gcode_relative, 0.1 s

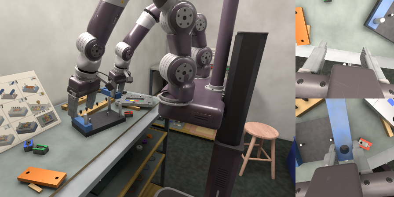R 393 87 153, 29 -11 -95, -32 -95 1, 32. L 338 371 194, 29 0 -96, 0 -100 0, 70. Base. Camera -111 785 462, 40 -84 -36, -90 -44 3

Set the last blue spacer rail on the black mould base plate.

T1 G91 G1 X-10.5 Y3.5 Z0.4 A0.0 B0.0 C0.0 S23.2
